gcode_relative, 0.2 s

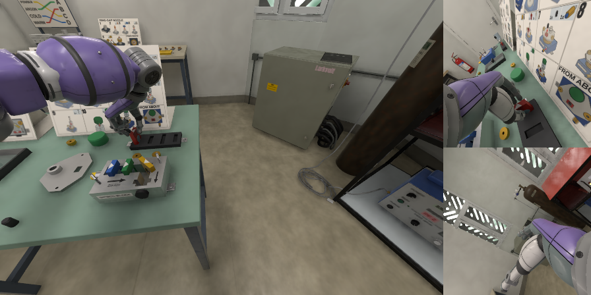R 454 -298 496, 96 28 5, 28 -95 -11, 96, tips 15 -12 123, 21 106 124, 4 106 125, -13 107 122. L 639 237 59, 0 -1 -100, -1 -100 1, 22, tips 15 -28 124, 24 -66 126, 6 -65 126, -10 -40 66. Base. Head -7 43. Camera 194 -10 366, 72 -9 -69, -12 -99 0

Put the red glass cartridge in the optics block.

T2 G91 G1 X0.1 Y0.4 Z-0.8
